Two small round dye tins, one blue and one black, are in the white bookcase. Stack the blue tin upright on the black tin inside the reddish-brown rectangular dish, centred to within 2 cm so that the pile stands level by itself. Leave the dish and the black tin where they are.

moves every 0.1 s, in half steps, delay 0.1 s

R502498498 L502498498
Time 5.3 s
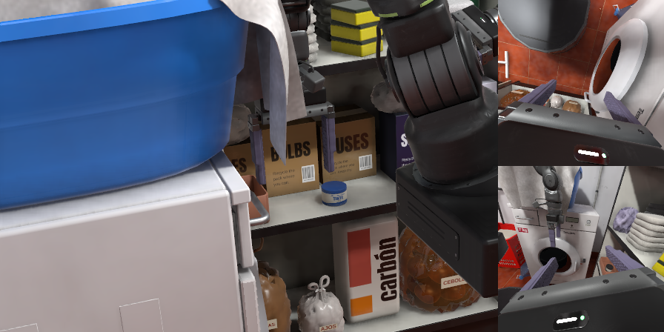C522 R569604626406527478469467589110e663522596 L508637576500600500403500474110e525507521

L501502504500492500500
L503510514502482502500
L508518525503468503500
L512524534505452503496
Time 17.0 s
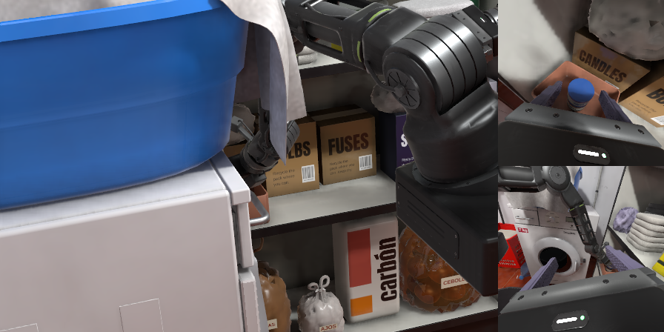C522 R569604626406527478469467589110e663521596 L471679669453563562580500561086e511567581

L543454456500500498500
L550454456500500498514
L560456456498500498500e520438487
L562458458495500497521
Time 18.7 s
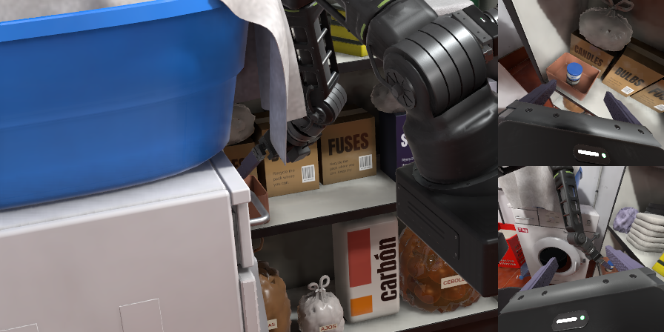C522 R569604626406527478469467589110e663521595 L494661651455566560580500560110e515541573

hold
hold
hold
hold
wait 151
done
